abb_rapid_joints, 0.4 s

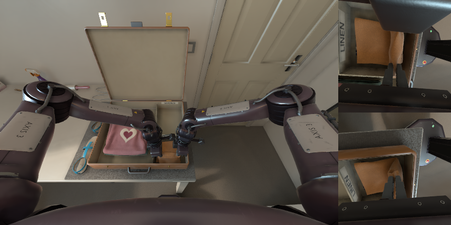R joints 82 21 -121 94 -51 -2 70, 392 -51 132, -10 13 -99, -99 -3 10, 5. L joints 84 21 -124 96 -48 -2 76, 388 49 132, -9 -14 -99, -99 -3 9, 7. Torso joints 902. Base. Head 0 52. Camera 132 1 826, 62 0 -79, 0 -100 0
T_ROB_R: MoveAbsJ [82.1,21.2,-121.3,94.3,-50.7,-2.2,70.4], vmax, fine, tool0;
T_ROB_R: g_MoveTo 4.7;
T_ROB_L: MoveAbsJ [83.7,20.6,-124.0,95.9,-47.9,-2.3,75.7], vmax, fine, tool0;
T_ROB_L: g_MoveTo 6.6;
Set_torso [901.6];
Set_base [0.0,0.0,0.0];
Set_head [0.1,51.7];

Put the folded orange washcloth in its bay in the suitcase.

T_ROB_R: MoveAbsJ [79.6,17.2,-121.8,83.2,-50.5,4.3,64.9], vmax, fine, tool0;
T_ROB_R: g_MoveTo 6.6;
T_ROB_L: MoveAbsJ [80.8,17.9,-124.1,85.8,-47.1,3.5,71.8], vmax, fine, tool0;
T_ROB_L: g_MoveTo 6.5;
Set_base [0.0,0.2,0.0];
Set_head [0.2,51.7];
